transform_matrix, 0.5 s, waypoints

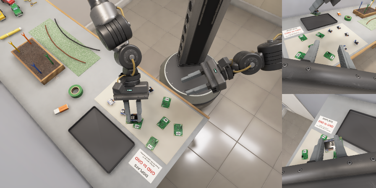R 637 -464 969, 70 2 -71, -7 -99 -10, 26. L 527 -265 969, 15 -91 -38, -99 -12 -11, 48. Camera 845 -426 1556, -45 -2 -89, 5 100 -4
right matrix: 0.706 -0.071 0.704 0.637 -0.120 -0.993 0.020 -0.464 0.698 -0.099 -0.710 0.969; gripper: 0.026
left matrix: -0.057 -0.986 0.155 0.527 -0.389 -0.121 -0.913 -0.265 0.920 -0.113 -0.376 0.969; gripper: 0.048

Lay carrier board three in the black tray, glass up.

right matrix: 0.728 -0.231 0.645 0.723 -0.164 -0.973 -0.163 -0.555 0.665 0.013 -0.747 0.906; gripper: 0.000
left matrix: -0.056 -0.986 0.154 0.528 -0.388 -0.121 -0.914 -0.264 0.920 -0.111 -0.376 0.968
